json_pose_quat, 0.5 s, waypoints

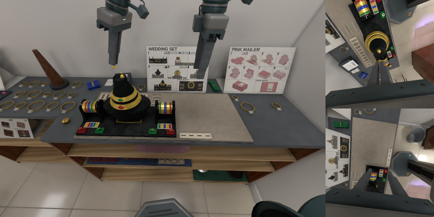R 521 -183 333, 0 0 -100, -99 14 0, 60. L 618 134 338, 4 34 -94, -94 34 9, 6. Base. Head -6 46. Camera 136 -10 550, 69 -7 -72, -11 -99 0
{"right": {"position": [0.521, -0.183, 0.333], "rotation": [0.002, -0.657, 0.754, 0.000], "gripper": 0.060}, "left": {"position": [0.618, 0.134, 0.338], "rotation": [0.114, -0.559, 0.811, 0.132], "gripper": 0.006}, "base": [0.000, 0.000, 0.000], "head": [-0.108, 0.799]}

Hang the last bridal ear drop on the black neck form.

{"right": {"position": [0.521, -0.182, 0.333], "rotation": [0.001, -0.660, 0.751, 0.003]}, "left": {"position": [0.605, 0.132, 0.315], "rotation": [0.147, -0.645, 0.739, 0.128]}, "base": [0.000, 0.000, 0.001]}
